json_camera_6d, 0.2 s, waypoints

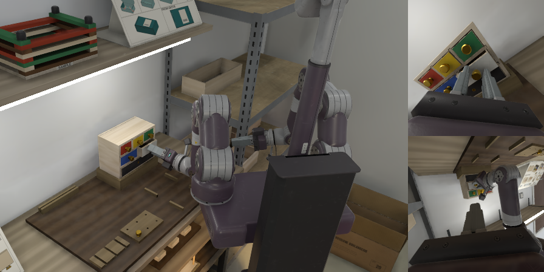R 123 25 1604, -98 13 13, -5 50 -87, 0. L -207 57 1642, -83 -34 45, 30 41 86, 30. Base. Camera 1042, 8 -86 -51
{"right": {"position": [0.123, 0.025, 1.604], "rotation": [0.176, 0.859, 0.481, -0.054, 0.496, -0.867], "gripper": 0.000}, "left": {"position": [-0.207, 0.057, 1.642], "rotation": [0.476, -0.848, 0.235, 0.298, 0.407, 0.864], "gripper": 0.030}, "base": [0.000, 0.000, 0.000]}

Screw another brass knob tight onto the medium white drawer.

{"right": {"position": [0.123, 0.025, 1.604], "rotation": [0.177, 0.859, 0.481, -0.054, 0.497, -0.866], "gripper": 0.000}, "left": {"position": [-0.208, 0.056, 1.642], "rotation": [0.296, -0.939, -0.175, 0.478, -0.013, 0.878], "gripper": 0.030}, "base": [0.000, 0.000, 0.000]}
